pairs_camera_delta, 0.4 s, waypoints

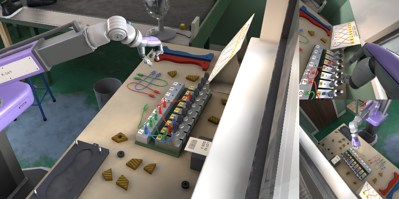R 16 -155 1237, 29 77 57, 71 -57 41, 9, tips 15 28 122, 15 67 123, 6 36 86, -8 31 79, -18 32 70. Base. Camera 962, -4 -79 -61

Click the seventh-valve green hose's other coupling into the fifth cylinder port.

position x=-2 y=-8 z=+18 rotation rx=+18.7 ry=+10.5 rz=+15.3 grip=+1 thumb thumb_x=+0 thumb_y=+0 thumb_z=+1 index index_x=+0 index_y=+0 index_z=+0 middle middle_x=+0 middle_y=+0 middle_z=+0 ring ring_x=+0 ring_y=+0 ring_z=-1 little little_x=+0 little_y=+0 little_z=+1 | base forward=+0 left=+0 turn_left=+0.0
